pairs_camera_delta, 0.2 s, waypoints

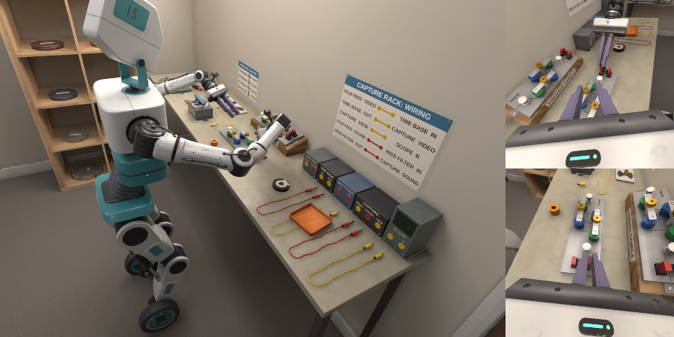R 29 -121 1471, -36 27 89, 88 -22 43, 11. L -93 -282 1533, 67 75 1, -51 46 -72, 34. Base. Camera 818, 7 -82 -57

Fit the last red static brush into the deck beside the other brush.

R: position x=+0 y=+5 z=+2 grip=-10 | L: position x=+0 y=+0 z=+0 | base forward=+0 left=+0 turn_left=+0.0
